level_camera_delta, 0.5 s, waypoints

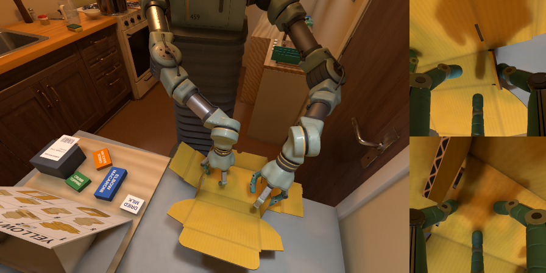R 70 632 408, -1 100 0, 96 1 -29, 56, tips 0 -40 146, 30 16 145, -30 16 145. L 194 579 288, -30 93 -21, 95 27 -15, 54, tips 0 38 147, 29 -17 146, -29 -17 146. Base. Camera 649, 2 72 70, 100 -3 0

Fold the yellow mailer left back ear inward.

R499511501500500499505t500501500i503503502m496503502 L452507506510481509498t500496500i500500501m500499501 B500500500
